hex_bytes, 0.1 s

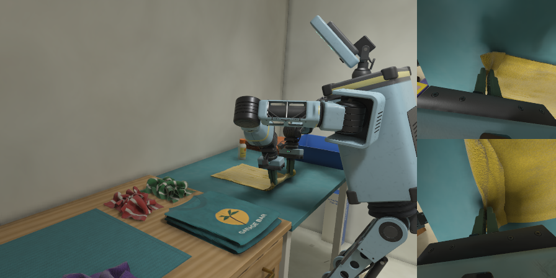R 417 540 1531, -4 98 -21, -78 11 62, 5. L 311 538 1398, 21 97 9, -78 11 61, 5. Base. Camera 1381, 0 24 97, 100 -2 0

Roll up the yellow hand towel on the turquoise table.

8068027E689B7FC81EF9C7FB7FD7E38A27FF7E3F69800800800
